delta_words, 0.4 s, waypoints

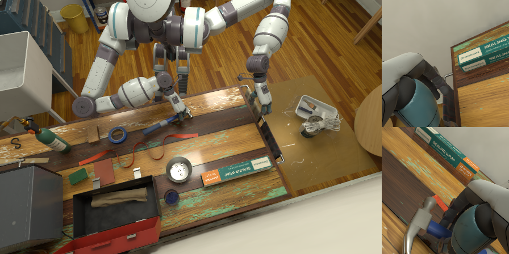R -65 1111 640, 1 100 -2, 50 -2 -86, 17, tips 21 39 153, 29 77 154, 5 77 154. L 367 971 601, 0 100 0, -53 0 85, 56, tips 21 -20 153, 30 -96 155, 6 -96 154. Base. Camera 1192, 0 90 44, 100 0 0

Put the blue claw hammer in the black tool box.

R left 19 up 40 near 52 tipaway 1 cw 2 tipleft 1 close 15t504536485i500477490m501489495 L right 0 open 1t500500500i500500500 B500500500
